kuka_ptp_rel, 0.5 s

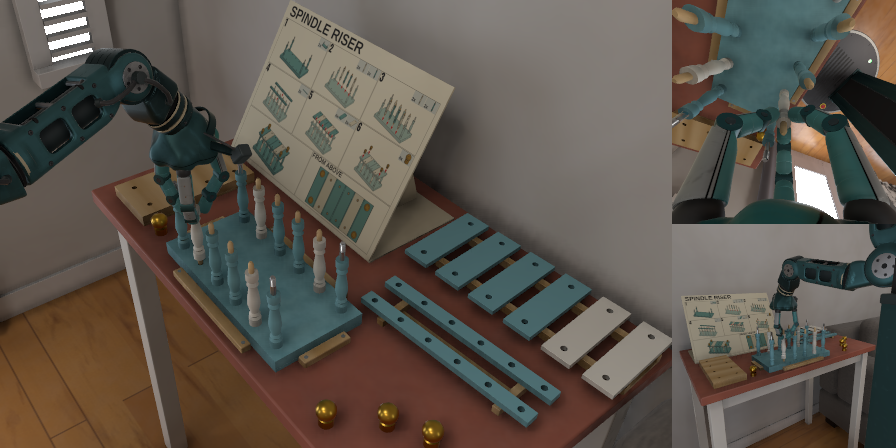R joints -28 -14 114 -15 -63 -156, 340 109 128, 0 1 -100, -99 -11 0, 13, tips 0 -15 152, 12 7 152, -13 7 152. Torso joints 812. Base. Camera 114 -722 763, 38 69 -62, 88 -48 1

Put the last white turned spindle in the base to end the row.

PTP_REL {A1 0.09, A2 -0.09, A3 -2.49, A4 -0.31, A5 2.50, A6 0.67}
GRIP(0.5)
SET_thumb({thumb_x 0.0, thumb_y -7.0, thumb_z 3.1})
SET_index({index_x 10.1, index_y 5.5, index_z 5.9})
SET_middle({middle_x -10.2, middle_y 5.6, middle_z 5.9})
